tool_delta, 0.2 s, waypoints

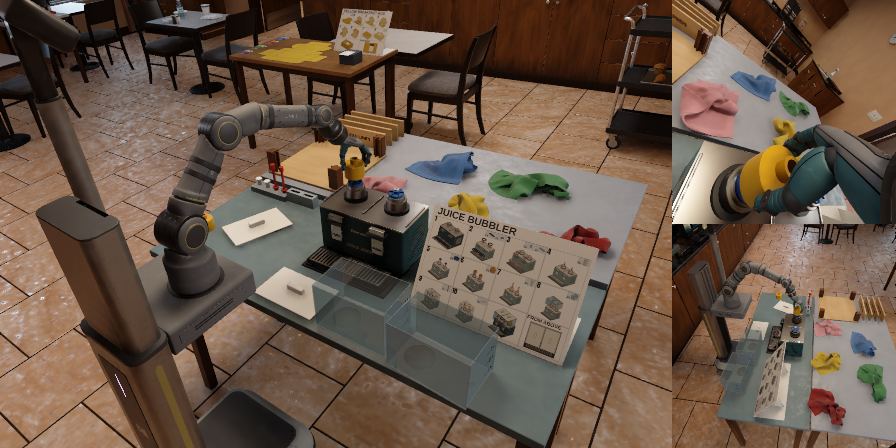R 8 717 1402, 0 100 -1, 92 0 39, 55, tips 14 5 105, 19 72 106, 3 73 105. Base. Camera 1005, -4 55 83, 100 7 0

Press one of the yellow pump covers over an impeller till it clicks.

R500501529501499500485t503548485i498468492m501482496 B500500500
